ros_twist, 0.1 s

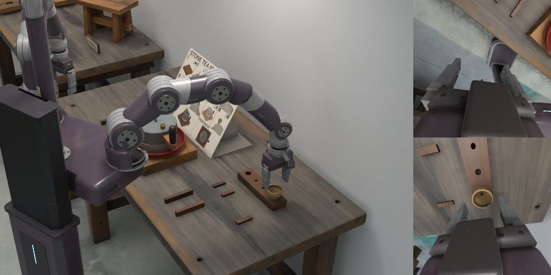R 435 -513 99, 0 1 -100, 92 -39 0, 72. L 302 356 245, 0 0 -100, 0 -100 0, 94. Base. Camera -1076 -1313 1395, 68 49 -55, 59 -81 0

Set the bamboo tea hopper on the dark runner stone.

right_twist: {linear: {x: -0.002, y: 0.002, z: -0.009}, angular: {x: 0.00, y: 0.00, z: 0.00}}
right_gripper: {position: 0.072}
left_twist: {linear: {x: -0.001, y: 0.004, z: -0.001}, angular: {x: 0.00, y: 0.00, z: 0.00}}
left_gripper: {position: 0.094}
cmd_vel: {linear: {x: 0.000, y: 0.000}, angular: {z: 0.00}}
